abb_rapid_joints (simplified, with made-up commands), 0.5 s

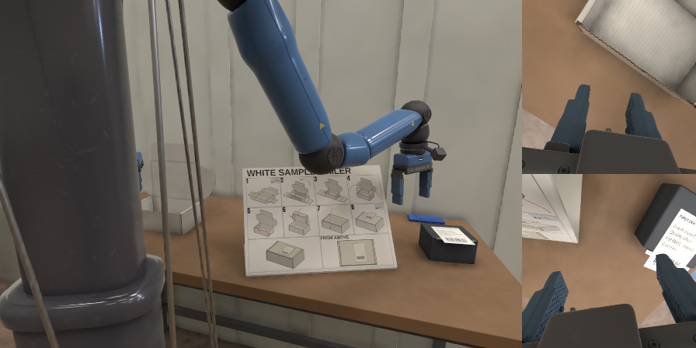R joints 67 24 86 -2 -107 -86, 269 -687 1047, 0 -7 -100, 31 -95 6, 94. L joints -11 7 106 -4 -94 11, 531 140 1030, 32 0 -95, 1 -100 0, 40. Torso joints 845. Base. Camera -493 -180 1296, 97 -11 -22, -11 -99 -1
T_ROB_R: MoveAbsJ [67.4,24.4,85.8,-1.7,-106.6,-85.9], v10, fine, tool0;
T_ROB_R: g_MoveTo 94.0;
T_ROB_L: MoveAbsJ [-11.2,6.9,105.7,-3.5,-94.4,10.7], v10, fine, tool0;
T_ROB_L: g_MoveTo 39.8;
Set_torso [845.0];
Set_base [0.0,0.0,0.0];

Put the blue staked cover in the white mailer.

T_ROB_R: MoveAbsJ [67.3,24.5,85.6,-1.7,-106.6,-85.8], v200, fine, tool0;
T_ROB_L: MoveAbsJ [-11.2,7.0,105.6,-3.6,-94.4,10.7], v150, fine, tool0;
Set_base [-40.9,-99.1,7.8];
